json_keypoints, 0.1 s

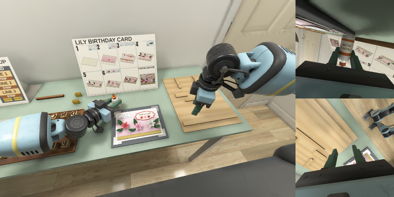R 429 -255 114, 0 0 -100, -86 51 0, 46. L 582 79 49, 74 -62 -26, 64 77 -1, 33. Base. Head -10 49. Camera 198 -14 480, 64 -12 -76, -18 -98 0
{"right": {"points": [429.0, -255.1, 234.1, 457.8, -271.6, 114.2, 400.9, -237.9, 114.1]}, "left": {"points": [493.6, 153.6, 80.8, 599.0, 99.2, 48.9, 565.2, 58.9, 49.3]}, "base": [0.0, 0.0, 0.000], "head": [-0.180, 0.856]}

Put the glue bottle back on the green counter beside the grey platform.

{"left": {"points": [493.9, 153.5, 82.1, 609.0, 111.0, 49.0, 555.2, 47.0, 49.9]}, "base": [0.1, -0.1, 0.000], "head": [-0.178, 0.857]}
